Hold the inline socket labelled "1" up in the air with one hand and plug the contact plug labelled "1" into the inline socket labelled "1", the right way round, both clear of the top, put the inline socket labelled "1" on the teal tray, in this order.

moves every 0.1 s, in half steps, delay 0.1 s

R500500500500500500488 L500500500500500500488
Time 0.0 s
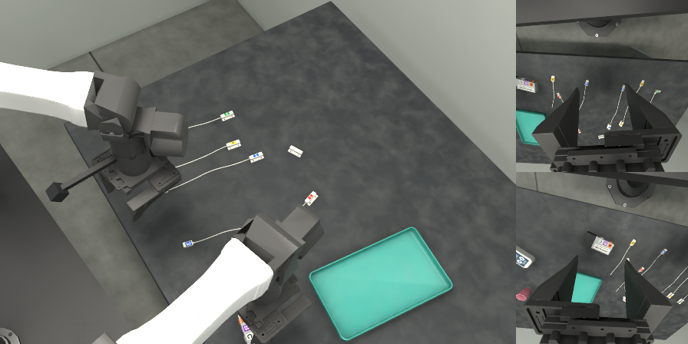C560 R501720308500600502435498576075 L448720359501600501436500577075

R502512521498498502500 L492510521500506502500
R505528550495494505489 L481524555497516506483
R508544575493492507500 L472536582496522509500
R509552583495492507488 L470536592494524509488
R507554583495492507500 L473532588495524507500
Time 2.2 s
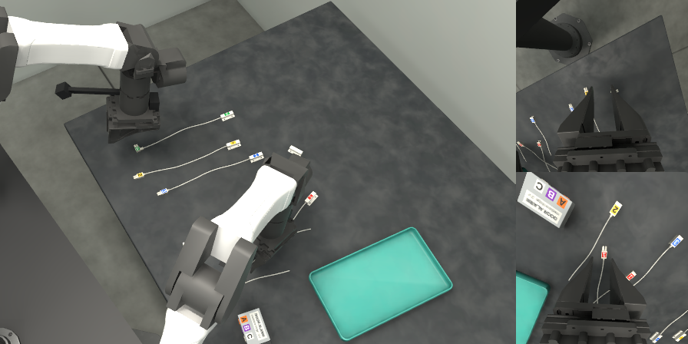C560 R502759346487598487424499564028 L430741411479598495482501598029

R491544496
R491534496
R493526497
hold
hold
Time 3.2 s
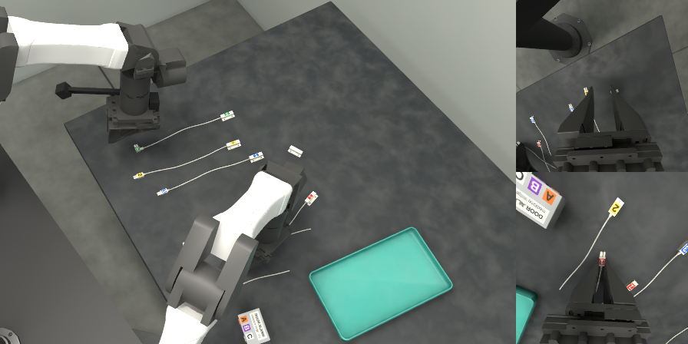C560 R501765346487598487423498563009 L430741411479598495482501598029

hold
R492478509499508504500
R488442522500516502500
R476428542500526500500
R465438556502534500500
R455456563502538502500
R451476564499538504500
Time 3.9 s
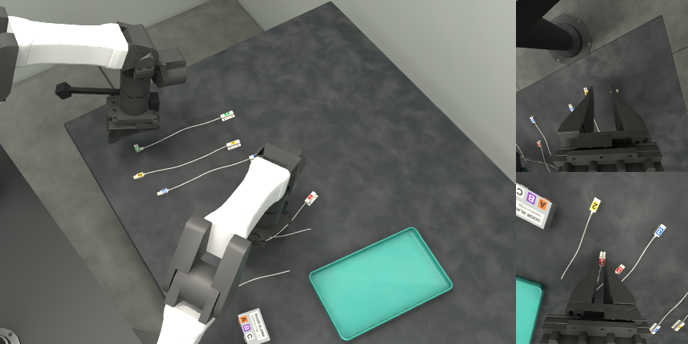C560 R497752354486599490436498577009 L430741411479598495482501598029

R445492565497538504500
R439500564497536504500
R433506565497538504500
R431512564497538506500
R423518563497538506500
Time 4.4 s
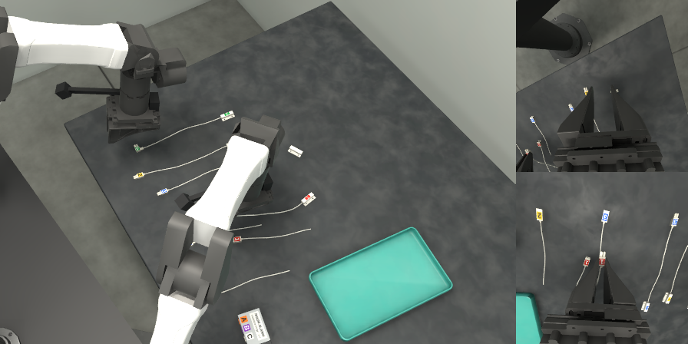C560 R484750370483599496463497593009 L430741411479598495482501598029

R418528558497536506500
R419550550497530504500
R429570539499522504500
R452570519497514504500
R471556505
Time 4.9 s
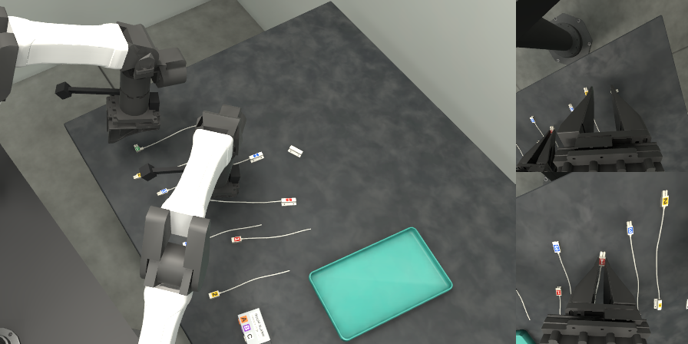C560 R468758382481598502487496599009 L430741411479598495482501598029

R482542499
R491536496
R493530495
hold
hold
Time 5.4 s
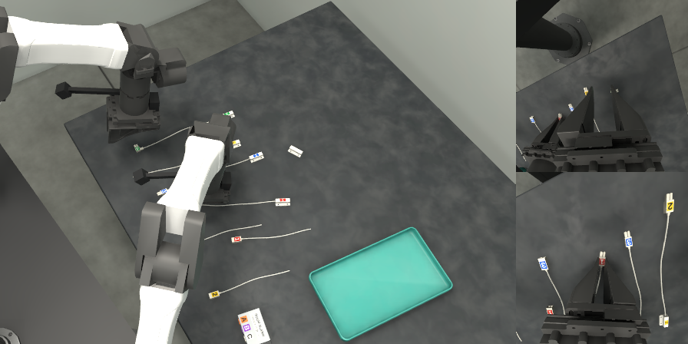C560 R466764383481598501488496599009 L430741411479598495482501598029

hold
R494518497497500504510
R494518497497500504509
R492516498
hold
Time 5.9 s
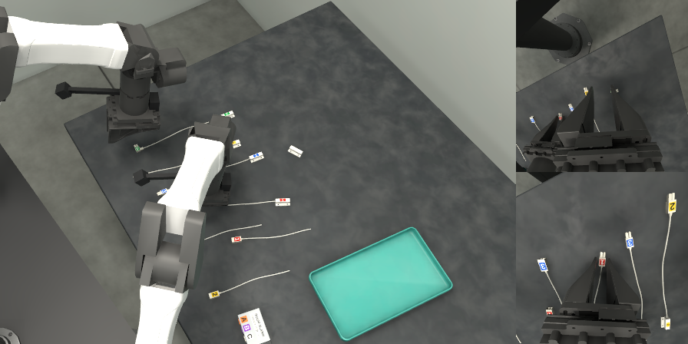C560 R465764382481598501488497599018 L430741411479598495482501598029

R496514499498502502506
hold
hold
hold
R496510497498500502504
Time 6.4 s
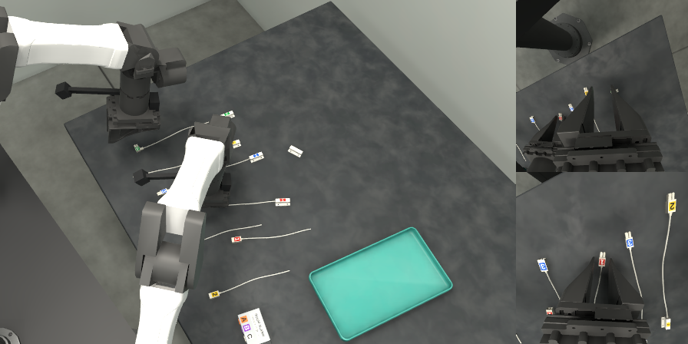C560 R465764383481598501489497599024 L430741411479598495482501598029

R503486494
R514460490500498502500
R529444485501496504500
R548436481 L511506504
R563436478505498505500 L536514484502504498500
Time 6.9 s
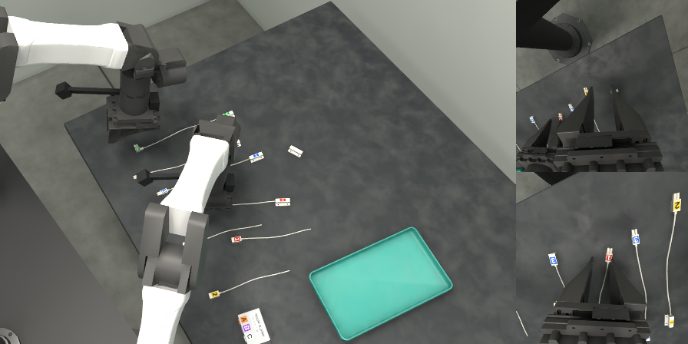C560 R470760378479598497487501599028 L430741411479598495482501598029

R568442474507496505500 L562522463505506497500
R569456470507496505500 L578526444505508497500
R570466466505494505500 L581526438503508496500
R567480460503494507500 L579528438503506496500
R565490457502494509500 L578528435502506498500
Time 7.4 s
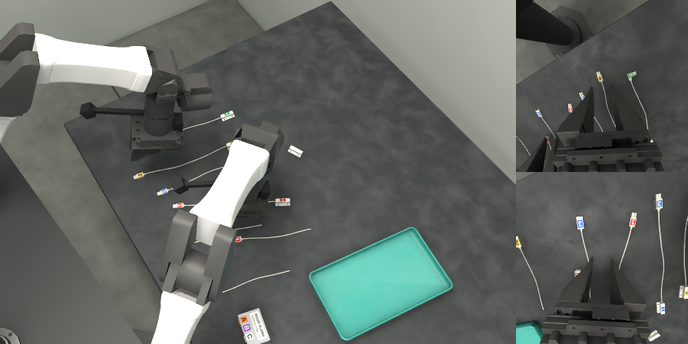C560 R486755371476597497484499599028 L445746401481598498487499599029

R561504459502496509500 L574530433500506498500
R553516457 L572534434500508500500
R530516469499498506500 L563544437500506500500
R513508486499498504500 L556552443500506502500
L534540462
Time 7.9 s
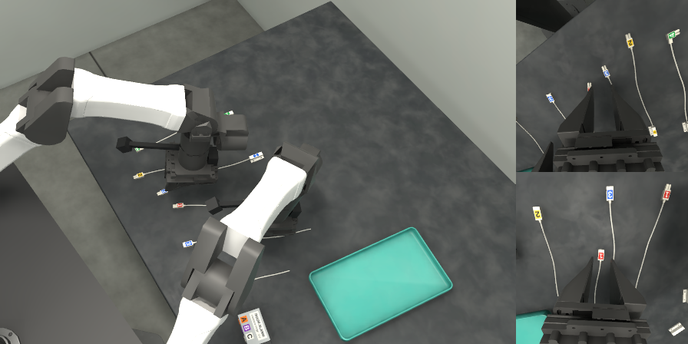C560 R498757363473596497482498598028 L464755385484599501493497600029

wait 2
L499506494
L500508492
R494510501502498500500 L507518485498498502500
R490520500504498501500 L512532480498496502500
R491536496502500502500 L508546481
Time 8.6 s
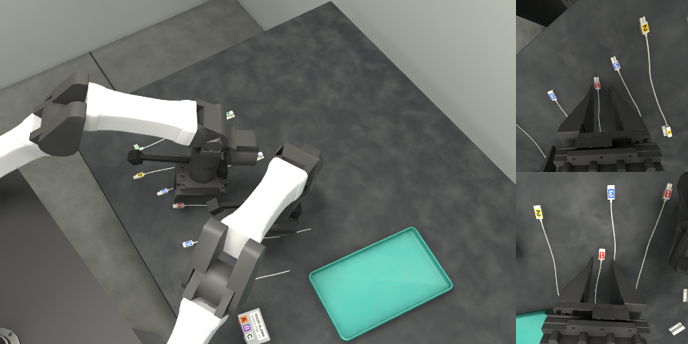C560 R498757363473596497482498598028 L467757383484599501494497600029

R491540496499500504500 L499552485499498504500
R493528503 L496544489
R495522503 L494534491
R492520498
hold
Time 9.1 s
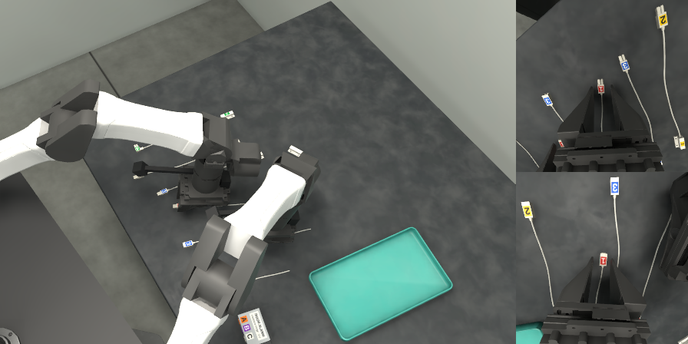C560 R498764363473596497482497598028 L467765381484599501492497600029

hold
hold
R494514499499498504472 L496516491497500504471
hold
hold
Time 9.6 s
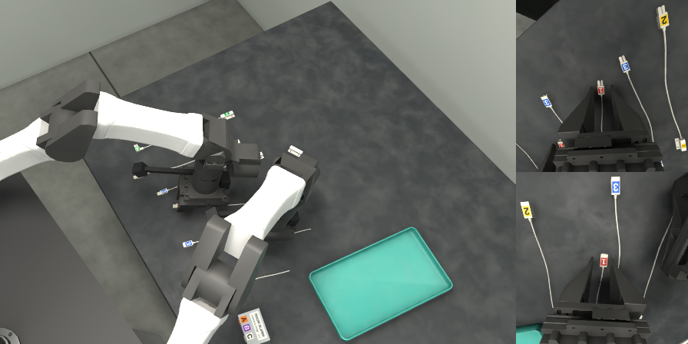C560 R498765362472596497482498598024 L467765381483599501492497600018

R494514501500500502500
hold
hold
R494486501503504505500 L508492491492486498500
R493458503507508503500 L520464492485474493500
R491432506514512503500 L528442491481466490500
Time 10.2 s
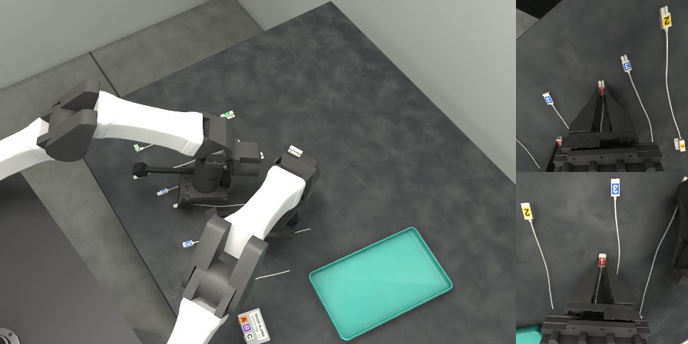C560 R497763362470596498484497599010 L469762381486599496485502599009

R496416511518514501500 L531428498481464490500
R504406513522516502500 L534418504480462486500
R506408509522518502500 L533416506481462484500
R505416507520518502500 L526416505483462484500
R500422508520518502500 L524404503483464481500
